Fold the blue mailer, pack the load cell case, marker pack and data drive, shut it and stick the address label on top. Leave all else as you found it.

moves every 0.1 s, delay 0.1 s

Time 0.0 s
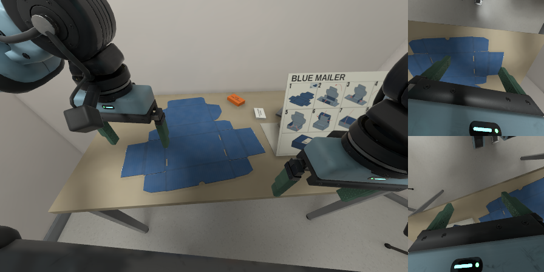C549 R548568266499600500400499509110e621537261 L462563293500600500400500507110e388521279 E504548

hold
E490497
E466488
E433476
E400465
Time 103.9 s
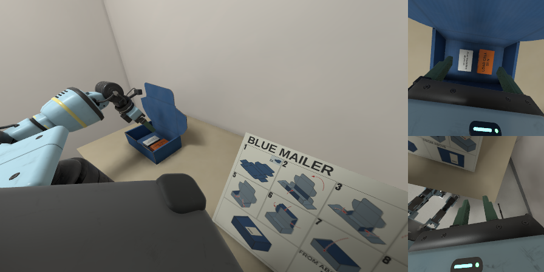C536 R577560207516597520597488481031e589525124 L432592385532589532570500429109e378561303 E559536

L537489467500518499500e501500502
L538488467500519499500e503501506
L538488467500519499500e504501508
L538488467500518499500e505499511
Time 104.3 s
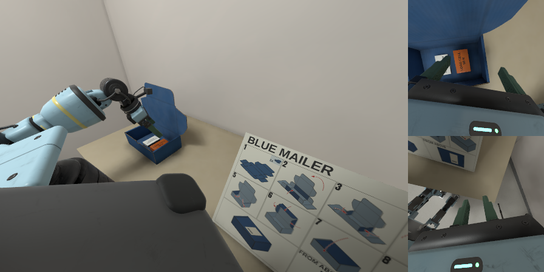C536 R577560207516597520597488481031e589525124 L448587371541588523548500412110e378562303 E559536

L538489467499518499500e506498514
L538489467499518499500e510498519
L538488468500518499500e510496520
L539491471500519499500e513496524
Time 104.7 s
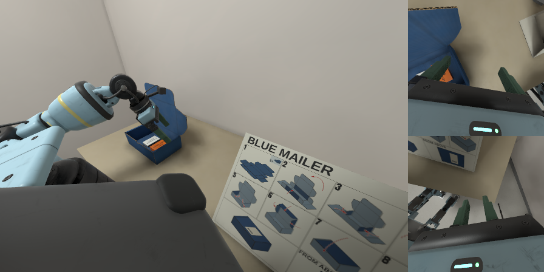C536 R577560207516597520597488481031e589525124 L467581354547588509519500402110e382561311 E559536

L540494476500519499500
L543498482500518499500
L544502486499518500500
L546505492499518500500
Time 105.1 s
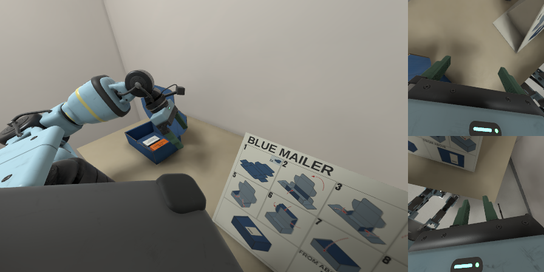C536 R577560207516597520597488481031e589525124 L483579346549587498495501400110e389557321 E559536

L548508497500518500500
L549510499500518500500
L549511500500518499500
L549511501500518499500
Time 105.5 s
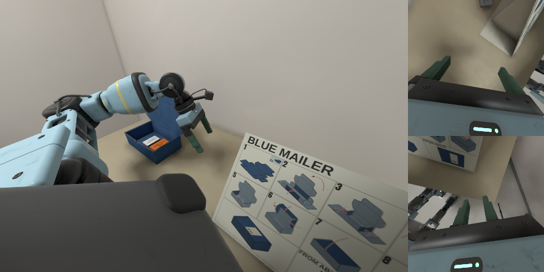C536 R577560207516597520597488481031e589525124 L504582343545588484467500406110e406551337 E559536

L549511501501517500500
L549511501501517500500e553491522
L549511501500518500500e555491518
L549511501500518500500e558492514
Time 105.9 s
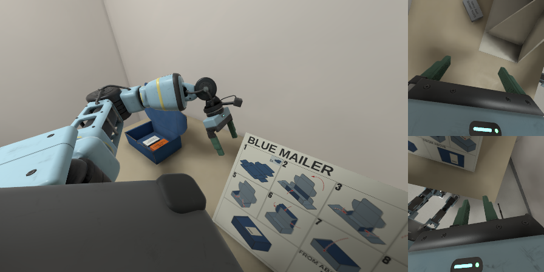C536 R577560207516597520597488481031e589525124 L525587344539588472443500418110e428548349 E559536

L549511500501518500500
L547509499501518499500
L544510497500517500500
L540510493500517500500
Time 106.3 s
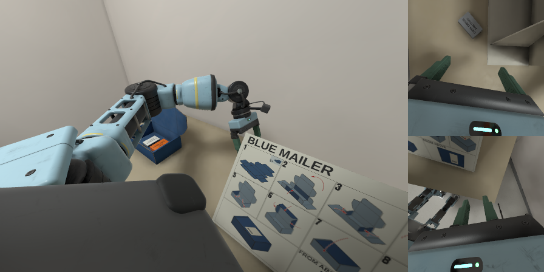C536 R577560207516597520597488481031e589525124 L549592343529588462420500440110e461546352 E559536

L537509489500518499500
L533508487500518499500
L529507484500517500500
L526507481500517500500
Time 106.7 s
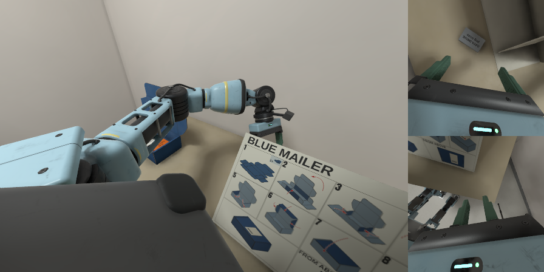C536 R577560207516597520597488481031e589525124 L563595339519587455408500461110e477548349 E559536

L524507480499517499500
L520513481499515499500
L515520482500511500500
L509527483500506500500
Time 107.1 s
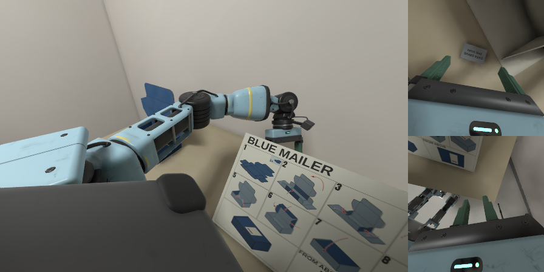C536 R577560207516597520597488481031e589525124 L574600330507587450401500487110e497552341 E559536

L504532485e505512496
L501522491
hold
hold
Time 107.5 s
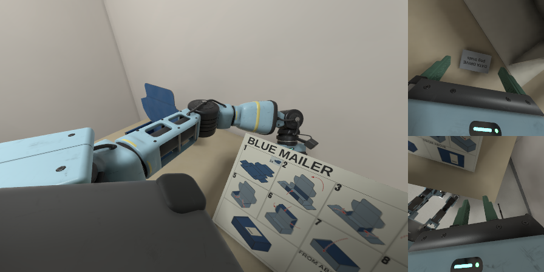C536 R577560207516597520597488481031e589525124 L576611325505587450400500490110e498556339 E559536

hold
L500509497
L501518493
L501520491500501500500
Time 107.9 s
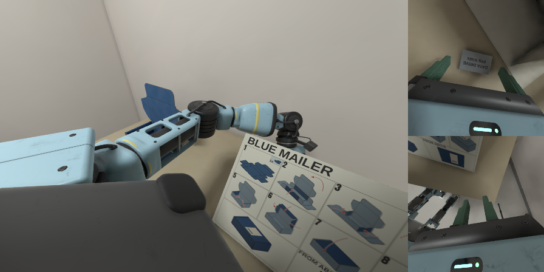C536 R577560207516597520597488481031e589525124 L576613324505587450401500490110e498556339 E559536

L501516493
L500514495
L500511496
hold
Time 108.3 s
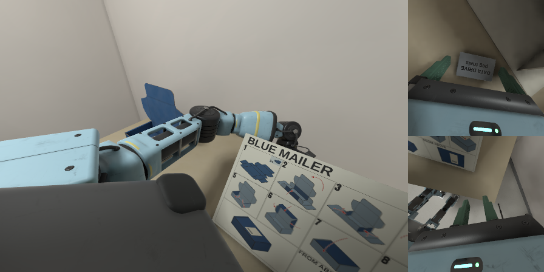C536 R577560207516597520597488481031e589525124 L577620321505587450400500491110e499560339 E559536

L500502499
L500500500500500500460
L500500500500500500460
L500500500500500500460
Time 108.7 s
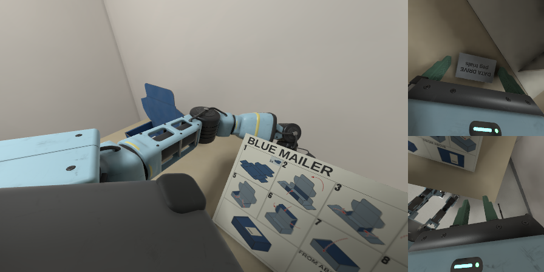C536 R577560207516597520597488481031e589525124 L577621321505587450400500491100e499561338 E559536

L500500500500500500460
L500500500500500500490
L500500500500500500490
L500499500500500500490
L500493500
L500488500
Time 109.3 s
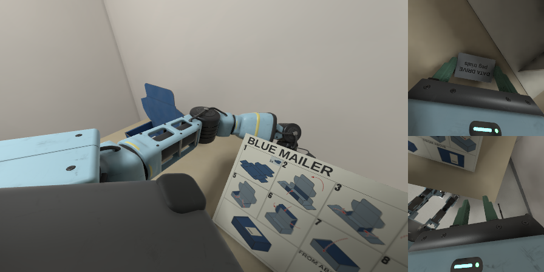C536 R577560207516597520597488481031e589525124 L577621321505587450400500491084e499561338 E559536

L500490500
hold
hold
hold
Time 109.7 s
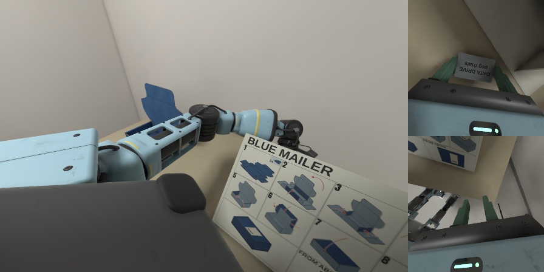C536 R577560207516597520597488481031e589525124 L577618321505587450400500491084e499559339 E559536

L499480507
L497462514500499500500
L489461518500493500500
L481471517499486500500
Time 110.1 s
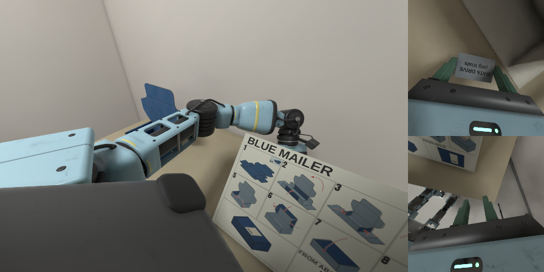C536 R577560207516597520597488481031e589525124 L576607325506587450401500489084e497556340 E559536

L477476518499482500500e459486520
L475478517499482500500e457485517
L473479516499482500500
L473480516499482500500
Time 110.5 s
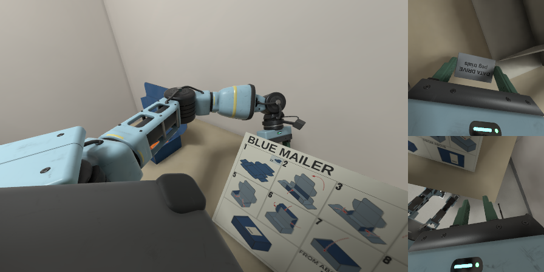C536 R577560207516597520597488481031e589525124 L565596332519586453407500463084e481549348 E559536

L471485514499482500500
L469486513499482499500
L466489511499482500500
L464491510499482500500
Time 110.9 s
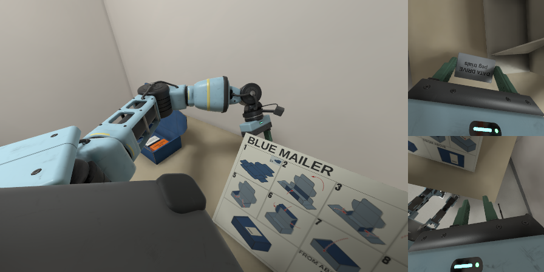C536 R577560207516597520597488481031e589525124 L550590339533586460423500436084e455546352 E559536

L462494508500482500500
L461496507500482500500
L459498506500482500500
L459499505499482500500
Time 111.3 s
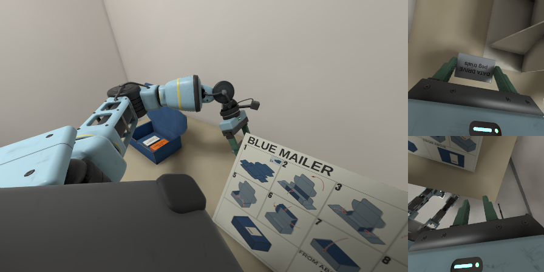C536 R577560207516597520597488481031e589525124 L533588342543585471444501417084e433547350 E559536

L458499505499482500500
L458499505500482500500
L459499505500482500500
L459500505500482500500
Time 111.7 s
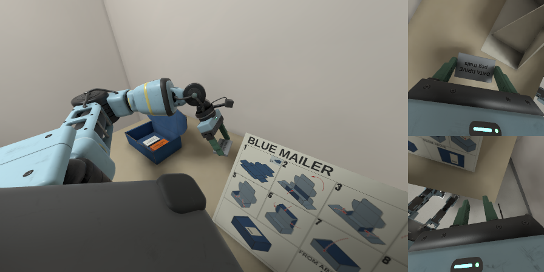C536 R577560207516597520597488481031e589525124 L514587344550585484470500405084e412551341 E559536

Re500500499 L458500506500482500500e459511471
L458499506500482501500e461514469
L459499507500482500500
L459500508499482500500
